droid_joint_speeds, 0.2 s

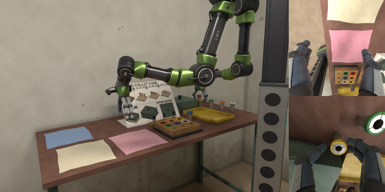R joints 35 -6 93 23 -53 143, 428 -424 67, 0 0 -100, -99 12 0, 52, tips 0 -35 146, 12 34 147, -12 34 147. L joints 43 11 95 38 -93 111, 467 492 193, 0 0 -100, 85 -53 0, 126, tips 0 75 145, 12 -74 147, -12 -74 147. Torso joints 832. Base. Camera -179 1237 474, 56 -80 -20, -82 -57 -4

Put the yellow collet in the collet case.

[0.01, 0.00, -0.01, 0.01, 0.01, -0.01, 0.58, 0.000, 0.000, 0.000, 0.000, 0.000, 0.000, 0.000, 0.000, 0.000, 0.00, 0.00, 0.00, 0.00, 0.00, 0.00, 0.00, 0.000, 0.000, 0.000, 0.000, 0.000, 0.000, 0.000, 0.000, 0.000, 0.000, 0.000, 0.000, 0.00]
